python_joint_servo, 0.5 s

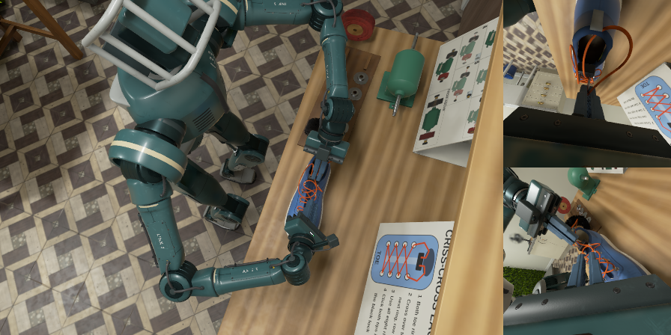R joints 34 49 -34 96 -65 74 -26, 448 -151 158, -4 89 -46, 74 -28 -61, 8. L joints 79 26 -87 98 -83 54 151, 437 -61 158, -4 -63 -78, 100 -8 1, 3. Torso joints 407. Base. Camera 471 -415 1252, -19 28 -94, 94 32 -10
right.servo_j([0.594, 0.851, -0.598, 1.667, -1.129, 1.284, -0.461])
right.gripper.move(0.008)
left.servo_j([1.380, 0.456, -1.527, 1.705, -1.441, 0.936, 2.628])
left.gripper.move(0.003)
torso.move(0.407)
base.move(0.000, 0.000, 0.000)

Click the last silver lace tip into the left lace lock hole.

right.gripper.move(0.009)
left.servo_j([1.369, 0.462, -1.524, 1.707, -1.441, 0.924, 2.617])
left.gripper.move(0.000)
